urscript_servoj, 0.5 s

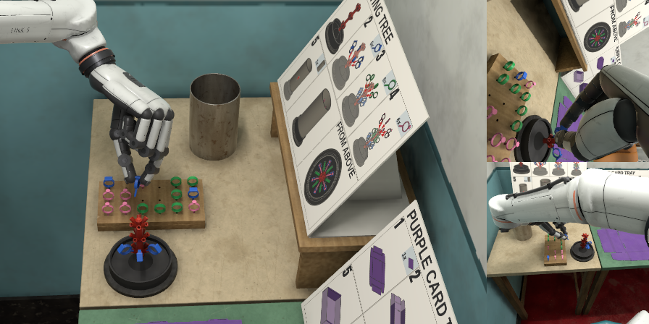R joints -22 25 92 -84 102 41, 601 8 139, -37 -47 -80, 69 -71 10, 0, tips 21 53 177, 23 80 178, 9 64 89, -14 61 80, -31 59 72. Torso joints 455. Base. Camera 134 -906 1157, 44 57 -69, 83 -56 6
servoj([-0.3807, 0.4387, 1.5990, -1.4748, 1.7778, 0.7204])
rq_move(255)
set_thumb([0.021, 0.053, 0.177])
set_index([0.023, 0.080, 0.178])
set_middle([0.009, 0.064, 0.089])
set_ring([-0.014, 0.061, 0.080])
set_little([-0.031, 0.059, 0.072])
set_torso([0.455])
set_base([0.000, 0.000, 0.0000])

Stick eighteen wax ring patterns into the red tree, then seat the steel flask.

servoj([-0.3811, 0.3474, 1.8576, -1.5436, 1.5198, 0.7627])
rq_move(254)
set_thumb([0.022, 0.063, 0.174])
set_index([0.025, 0.071, 0.175])
set_ring([-0.015, 0.060, 0.080])
set_little([-0.030, 0.059, 0.073])
